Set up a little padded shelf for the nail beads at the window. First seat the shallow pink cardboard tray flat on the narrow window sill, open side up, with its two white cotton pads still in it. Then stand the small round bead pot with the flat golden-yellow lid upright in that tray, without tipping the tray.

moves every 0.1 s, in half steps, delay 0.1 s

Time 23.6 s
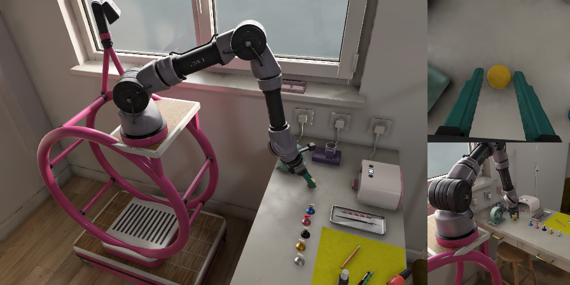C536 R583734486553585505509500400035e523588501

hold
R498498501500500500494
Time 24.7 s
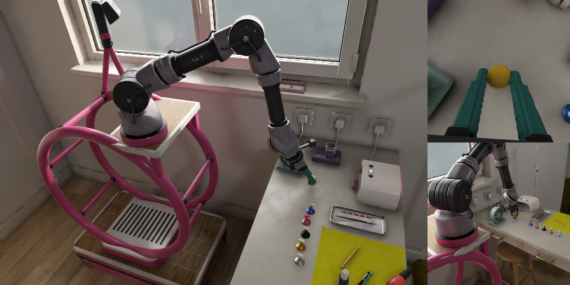C536 R583728486553585505509500400029e520583501

R490390521e445406494
R486390534e440408506
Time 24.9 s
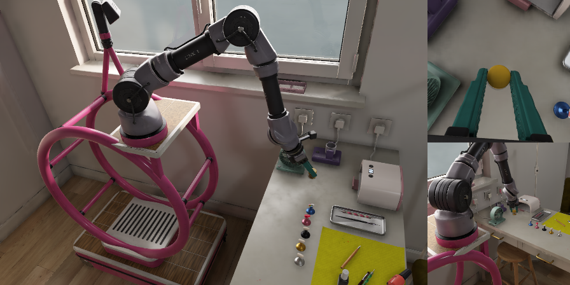C536 R583718487553585505509500400029e516574501

R483394547e439412517
R478402558e438420527
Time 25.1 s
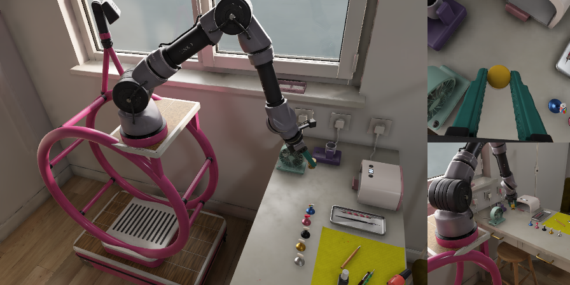C536 R582707490553585505509500400029e510564501

R474408569e437426534
R472416577
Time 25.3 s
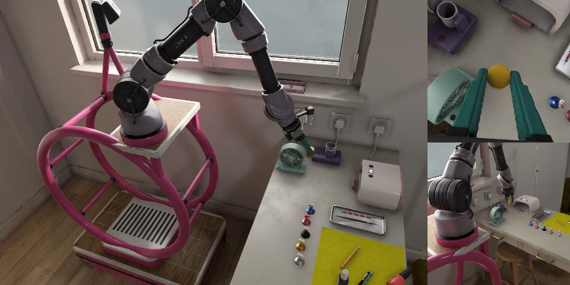C536 R580697496553585505509500400029e504556504

R470422582
R467428586
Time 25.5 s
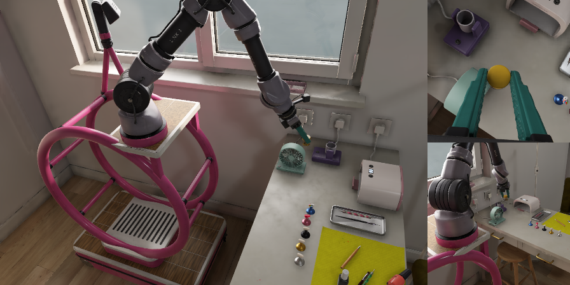C536 R577688503553585505509500400029e497549509

R466432587
R466432589
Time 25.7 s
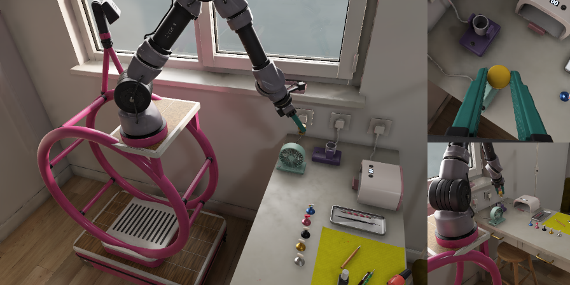C536 R574681512553585505509500400029e491543514

R470434591
R472438595
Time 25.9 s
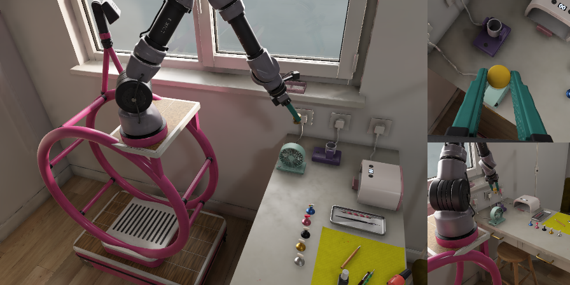C536 R571674521553585505509500400029e484539519

R476444599
R484450605
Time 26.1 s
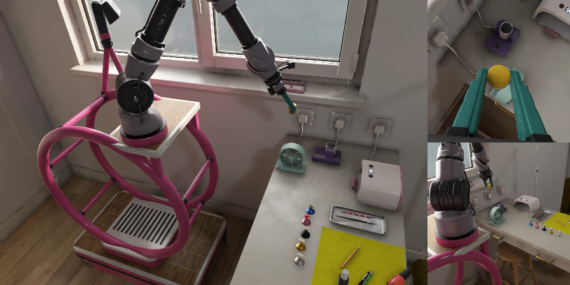C536 R568668531553585505509500400029e477535524

R492458607
R498466611
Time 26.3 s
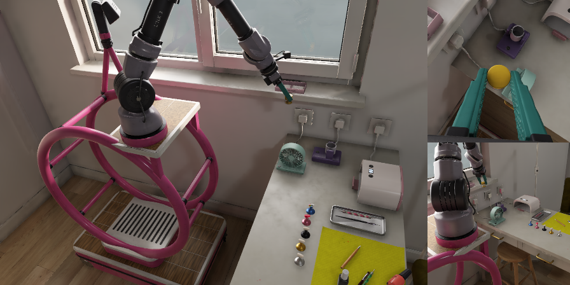C536 R567663541553585505509500400029e472533529

R503474613
R509484614
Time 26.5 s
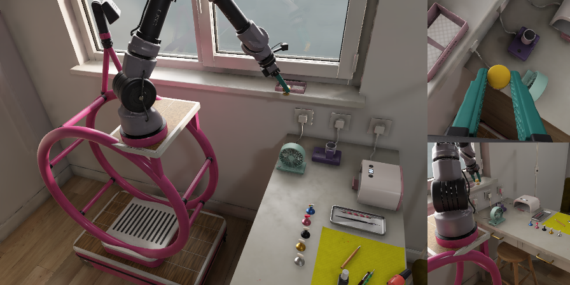C536 R566659552553585505509500400029e469533535

R515494614e499524568
R517500604
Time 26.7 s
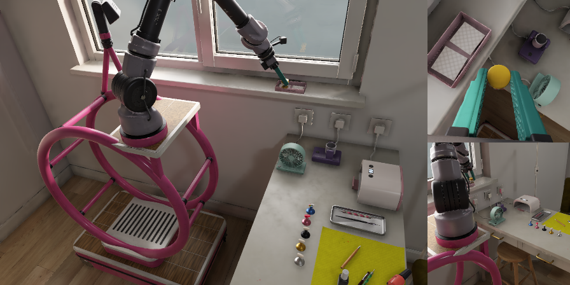C536 R567658564553585505509500400029e468534540

R517502590
R513500565
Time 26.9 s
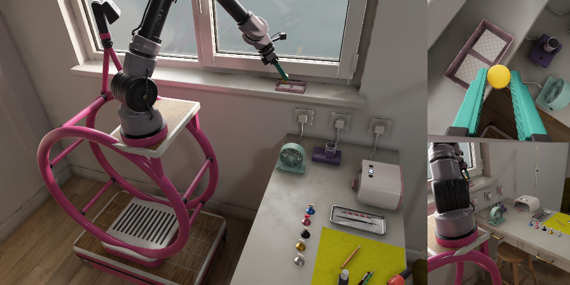C536 R569658575553585505509500400029e469537547

R508500543
R504498521
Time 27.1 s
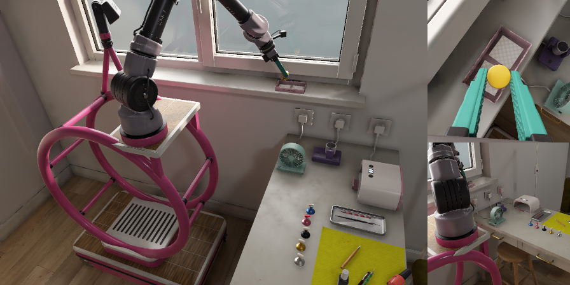C536 R571658582553585505509500400029e470540551

hold
hold
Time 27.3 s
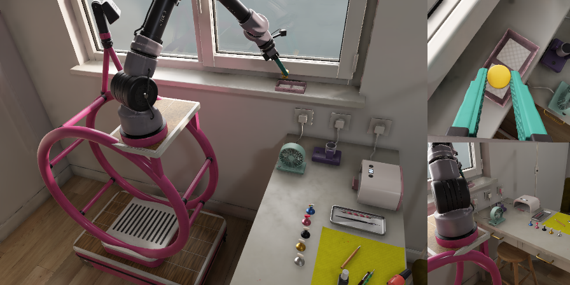C536 R572658585553585505509500400029e470541553

R497498499
hold
hold
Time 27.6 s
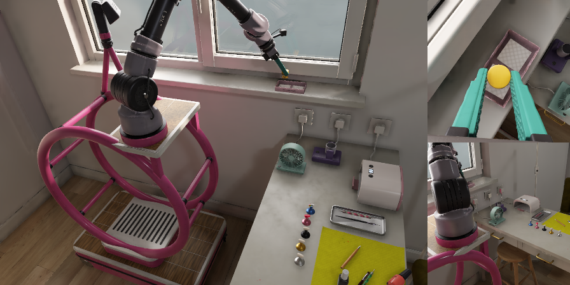C536 R572658585553585505509500400029e470541553

hold
hold
R496498497
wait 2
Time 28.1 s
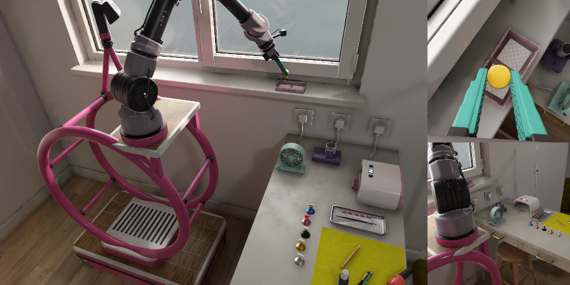C536 R572658585553585505509500400029e470541553

hold
R500510500498500501500
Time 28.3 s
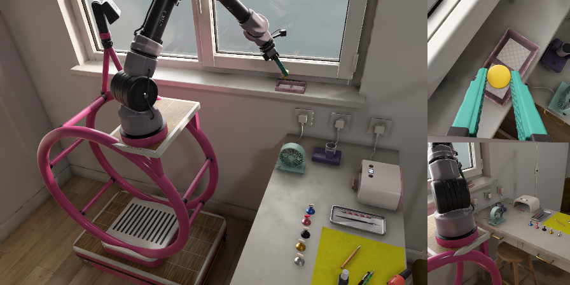C536 R571658585553585505509500400029e470541553

R500526500
R500540500
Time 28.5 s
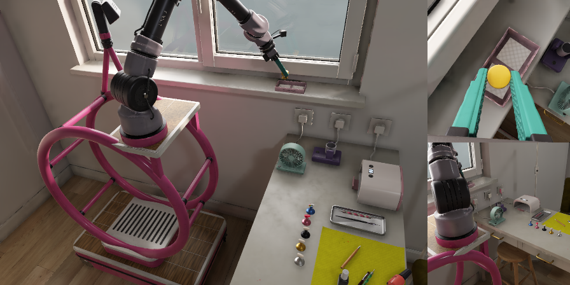C536 R572660585552585504509500400029e471541553

R497544499
R497536499
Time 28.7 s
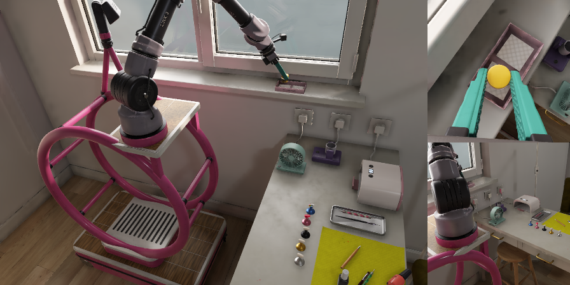C536 R572665585552585504509500400029e472543555

R497526499
R498510501
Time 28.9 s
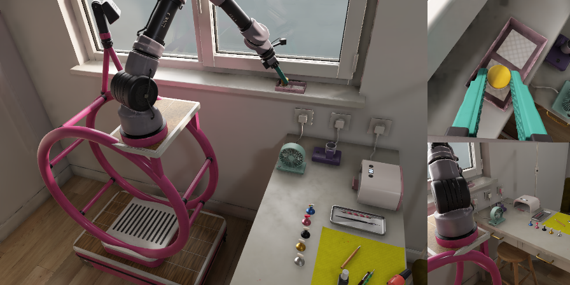C536 R572668585552585504509500400029e474545557

hold
hold
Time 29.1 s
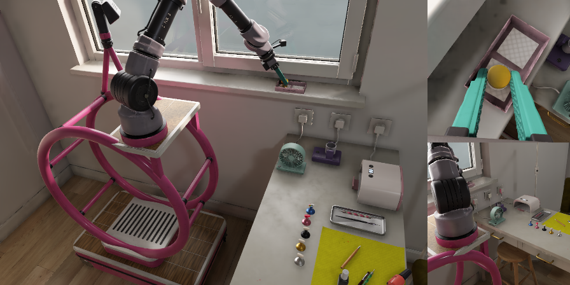C536 R572669585552585504509500400029e474546558

R497498499
R497498499500500500515
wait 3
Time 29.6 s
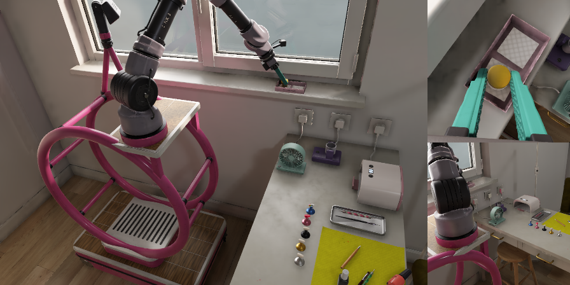C536 R572669585552585504509500400029e474546558

hold
hold
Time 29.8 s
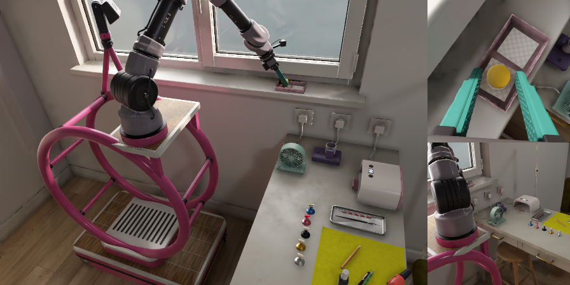C536 R572669585552585504509500400044e474546558

R497496499
R496486500
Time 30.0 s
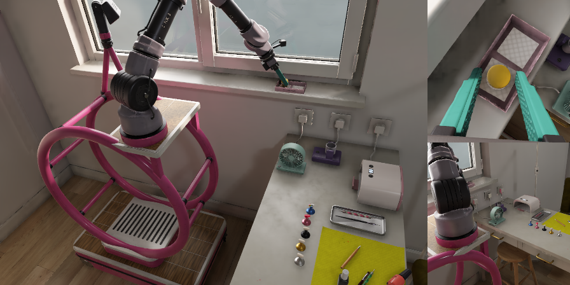C536 R572669585552585504509500400044e474546558

R493474499
R487458496
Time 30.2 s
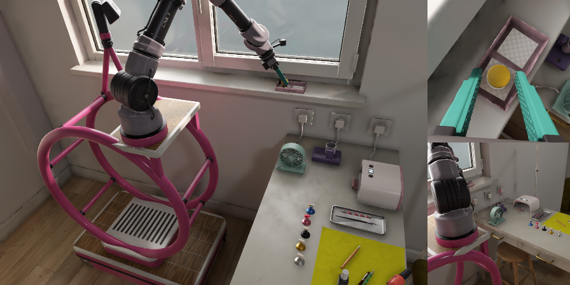C536 R571668585552585504509500400044e474546558

R482444491499500498536
R472438476
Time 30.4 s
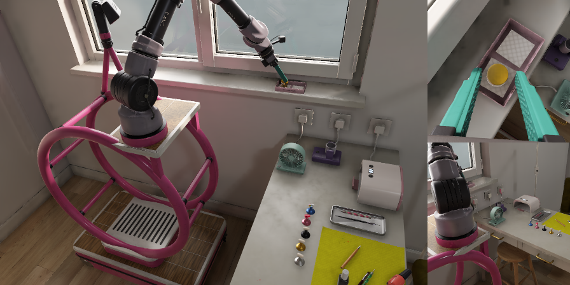C536 R570664584552585504509500400044e472543556

R465440457
R459448438
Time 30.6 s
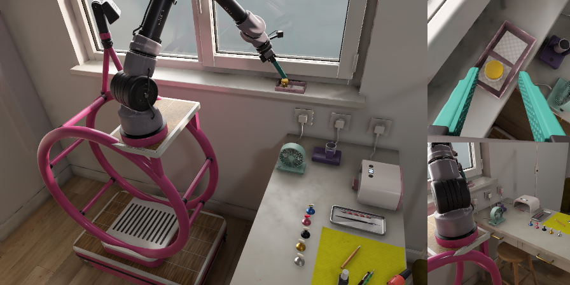C536 R567657581553585504509499400068e468539553

R456454430
R458462434
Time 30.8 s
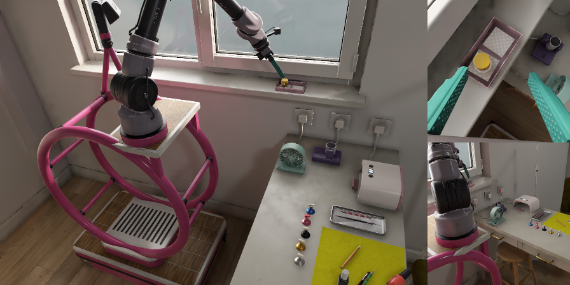C536 R563653575553585504509499400080e463534547

R463468445e462470456
R473478460e471480470
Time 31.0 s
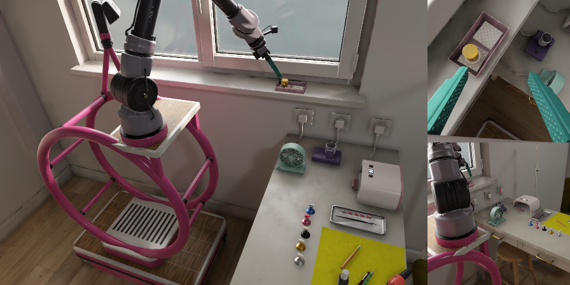C536 R559649568553585504509499400080e459530541

R483484475e480486479
R491490487e492494488
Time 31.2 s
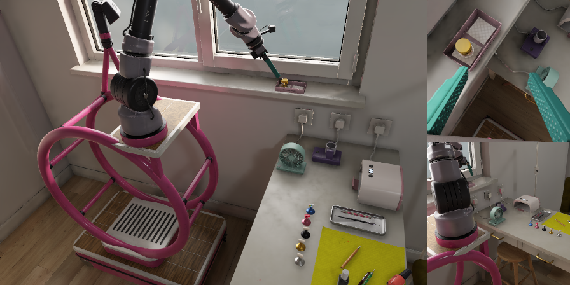C536 R557647565553585504509499400080e456528538

R496496496500500500500e497498495
hold
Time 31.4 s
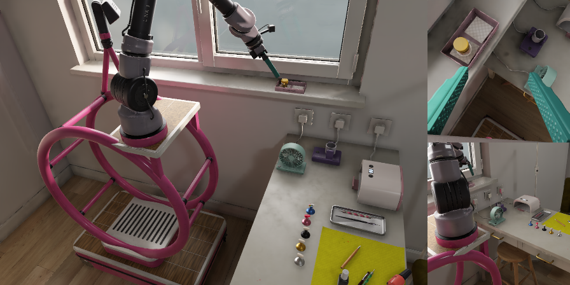C536 R556646563553585504509499400080e454527536

hold
hold
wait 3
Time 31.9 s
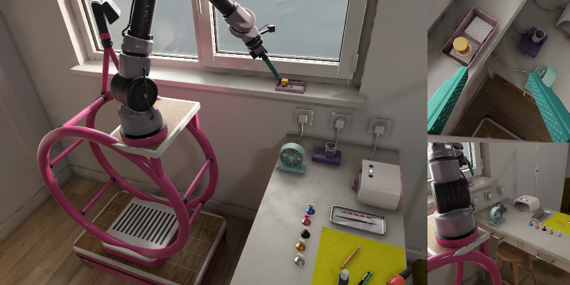C536 R556646564553585504509499400080e454527536

R499498503
hold
hold
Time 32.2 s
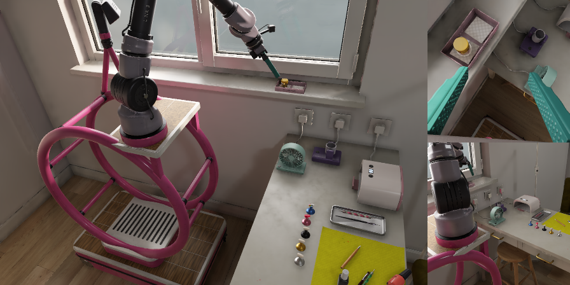C536 R556646564553585504509499400080e455527536

hold
hold
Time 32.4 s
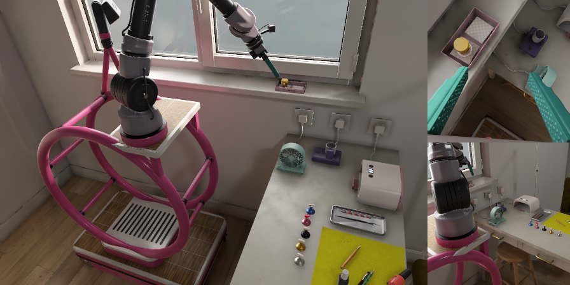C536 R556646564553585504509499400080e455527536

hold
hold
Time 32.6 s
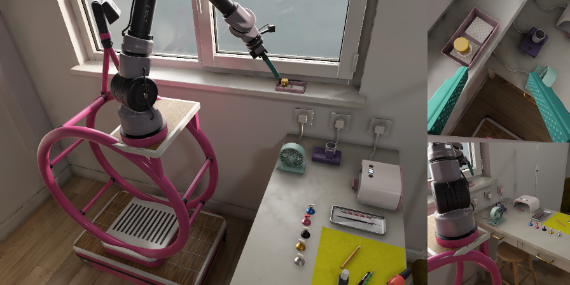C536 R556646564553585504509499400080e455527536

hold
hold
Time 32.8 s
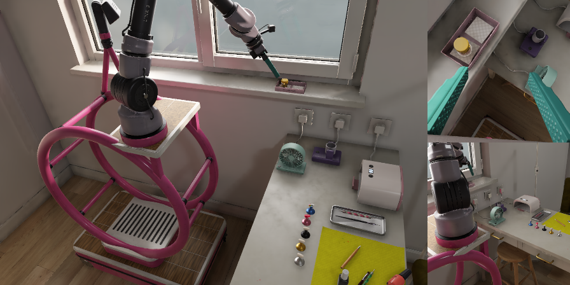C536 R556646564553585504509499400080e455527536

hold
hold
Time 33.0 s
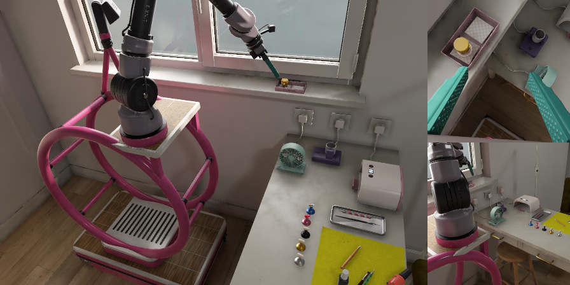C536 R556646564553585504509499400080e455527536

done
